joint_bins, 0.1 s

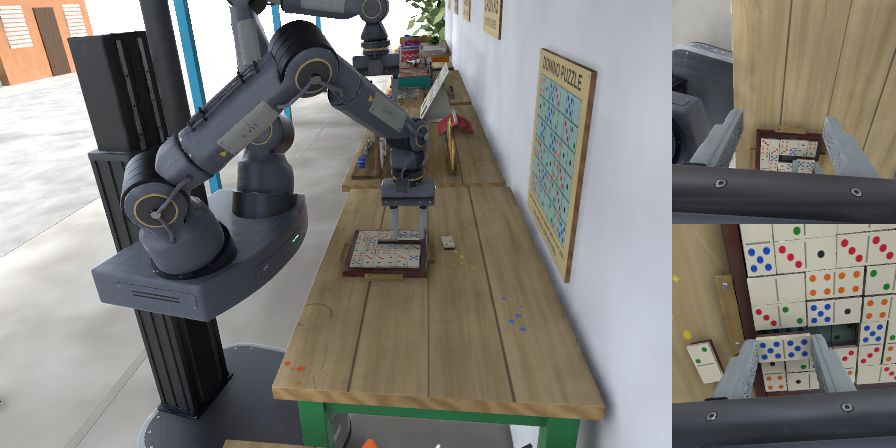R joints -32 64 15 81 -35 56 -35, 422 137 44, 0 0 -100, -98 -20 0, 46. L joints 8 -12 -5 108 -21 79 -88, 297 360 281, 0 0 -100, 98 20 0, 70. Torso joints 396. Base. Camera 660 -826 518, -36 84 -41, 93 36 -8

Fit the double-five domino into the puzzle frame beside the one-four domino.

128 129 128 128 128 127 128 85 128 128 128 128 128 128 128 163 128 128 128 128
